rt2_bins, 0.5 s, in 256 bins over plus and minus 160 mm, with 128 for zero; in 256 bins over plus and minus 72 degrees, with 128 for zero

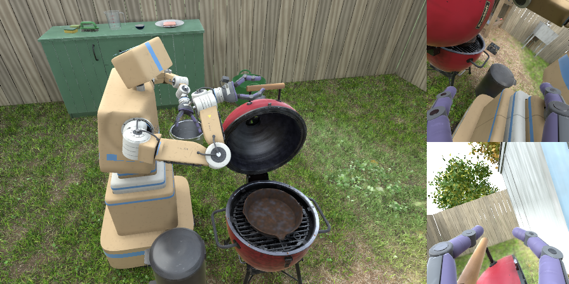R 551 -149 1013, 97 -9 24, 1 -93 -37, 44, tips 0 -30 146, 0 31 146. L 276 82 688, 3 -92 -40, -80 -26 54, 126, tips 0 75 146, 0 -74 147. Camera 219 -1079 1478, 13 78 -61, 99 -16 -1

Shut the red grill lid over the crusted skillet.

0 132 171 104 112 122 120 166 128 128 128 128 128 128 128 128 128 128 128 128 0 128 128 128 128 128 128
